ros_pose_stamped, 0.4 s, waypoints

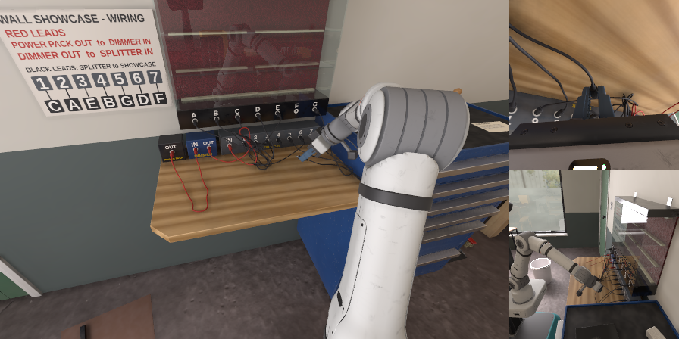R 653 -108 48, 38 43 -82, -75 66 0, 11. Base. Camera 11 140 480, 80 -9 -59, -11 -99 0
pose: {position: {x: 0.6533, y: -0.1083, z: 0.0478}, orientation: {x: -0.390, y: 0.869, z: 0.124, w: 0.277}}
gripper: {position: 0.0113}
base: {forward: 0.0000, left: 0.0000, turn_left: 0.000}

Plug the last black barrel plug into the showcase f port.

pose: {position: {x: 0.6874, y: -0.1157, z: 0.1369}, orientation: {x: -0.166, y: 0.940, z: 0.052, w: 0.293}}
gripper: {position: 0.0000}
base: {forward: -0.0001, left: 0.0000, turn_left: 0.000}
